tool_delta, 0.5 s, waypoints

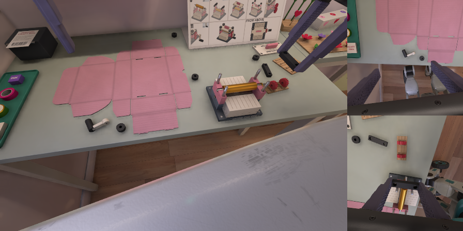R 306 235 331, -19 98 -3, 19 1 -98, 65. L -244 141 214, 0 100 0, 94 0 33, 128. Base. Head -20 57. Camera 386, 0 84 54, 100 0 0

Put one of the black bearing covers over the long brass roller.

R452505535500498503490 L500500500 B500500500 E503498
